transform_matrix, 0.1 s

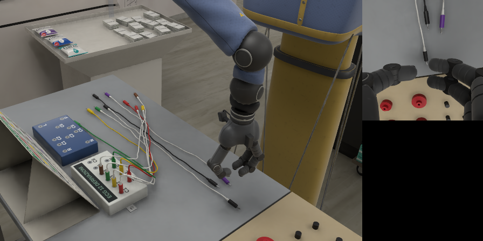R 625 152 117, -1 -3 -100, -94 35 0, 16, tips 0 -20 158, 15 18 160, -15 18 160. Base. Camera 1382 607 836, -64 -55 -54, -67 75 3
matrix: -0.349 -0.937 -0.008 0.625 -0.937 0.349 -0.031 0.152 0.031 -0.003 -1.000 0.117; gripper: 0.016; thumb: 0.000 -0.020 0.158; index: 0.015 0.018 0.160; middle: -0.015 0.018 0.160
base: 0.000 0.000 0.000

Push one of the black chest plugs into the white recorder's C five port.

matrix: -0.164 -0.986 0.006 0.619 -0.986 0.164 -0.005 0.167 0.004 -0.006 -1.000 0.096
